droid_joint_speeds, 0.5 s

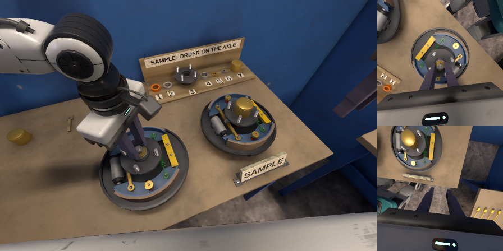R joints 122 79 -101 115 104 -106 21, 360 -380 238, 0 0 -100, 30 -96 0, 41. L joints 103 36 -98 124 98 -84 -27, 345 108 141, 0 0 -100, -92 40 0, 27. Torso joints 368. Base. Head -4 54. Camera 143 -5 507, 58 -4 -81, -7 -100 0

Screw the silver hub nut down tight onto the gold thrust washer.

[0.00, 0.00, 0.00, 0.00, 0.00, 0.00, 0.00, 0.68, 0.08, -0.01, -0.08, -0.01, 0.04, 0.06, 2.06, 0.79, -0.002, 0.000, 0.000, 0.000, 0.00, 0.00]
